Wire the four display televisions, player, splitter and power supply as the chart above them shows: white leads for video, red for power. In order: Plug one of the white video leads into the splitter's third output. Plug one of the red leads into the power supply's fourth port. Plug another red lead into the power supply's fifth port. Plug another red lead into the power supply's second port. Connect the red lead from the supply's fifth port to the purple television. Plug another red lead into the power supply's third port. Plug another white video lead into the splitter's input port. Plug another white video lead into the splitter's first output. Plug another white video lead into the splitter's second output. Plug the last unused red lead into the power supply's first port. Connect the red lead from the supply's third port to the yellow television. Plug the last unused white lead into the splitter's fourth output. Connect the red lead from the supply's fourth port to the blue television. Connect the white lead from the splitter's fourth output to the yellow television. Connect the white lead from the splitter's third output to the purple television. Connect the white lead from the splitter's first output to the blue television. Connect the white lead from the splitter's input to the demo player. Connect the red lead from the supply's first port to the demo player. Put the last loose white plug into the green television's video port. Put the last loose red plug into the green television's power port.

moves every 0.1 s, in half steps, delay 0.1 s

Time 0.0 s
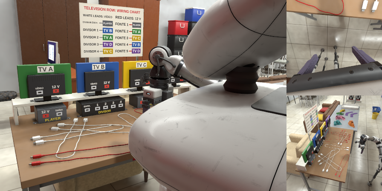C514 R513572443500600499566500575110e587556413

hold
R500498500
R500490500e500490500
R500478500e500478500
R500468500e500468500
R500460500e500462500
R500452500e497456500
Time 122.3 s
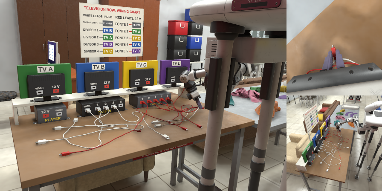C514 R597606616550587502503501400012e634531559

R437430484500446500500
R415450477500426500500e497458491
R404460474500416500500e496462493
R401460474500416500500e496468493
R404460474500416500500e497472491
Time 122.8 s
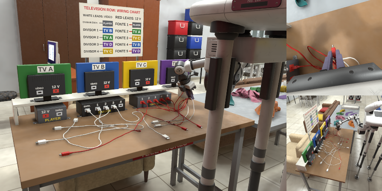C514 R577591610540587530560501420012e634519557

R404460474500416500500e502476490
R403460472500416500500e503482492
R403460472500416500500e506488492
R403460472500416500500e503494494
R403462472500416500500e501500499
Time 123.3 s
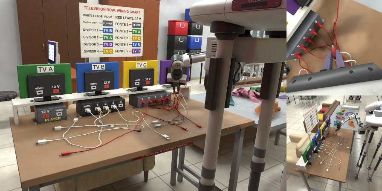C514 R551580603507587549599500486012e633513555

R400464484500418500500e494508508
R397468500500424500500e481514521
R406478530500444500500e461518535
R420490556500466500500e450516541
R439500569500484500500e444518541
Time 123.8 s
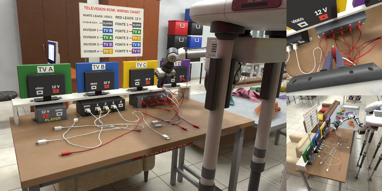C514 R525573604477587543588500548012e629514559

R454506567500494500500e452518533
R468506553e464514524
R481504535e477508514
R491502517e487502507
R497500506
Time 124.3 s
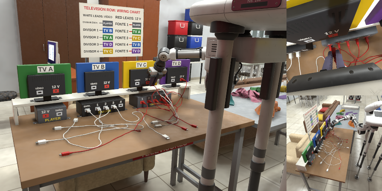C514 R515573618474587542585500552012e617518567

hold
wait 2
R501496510504500501500
R501492521506500503500
R500492523504502501500
R496494518
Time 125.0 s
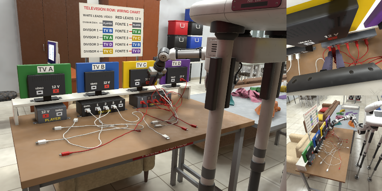C514 R515573620473586544585500552012e617519567

R494498511501500501500
R496500510501500501500
R494498511
R493500513
R490500513
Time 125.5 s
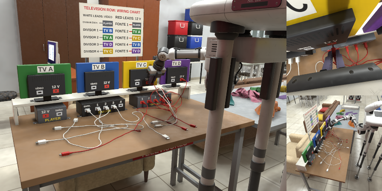C514 R514572624473585545586500551012e615519568

R491500514
R491500520
R490500521
R491500520
hold
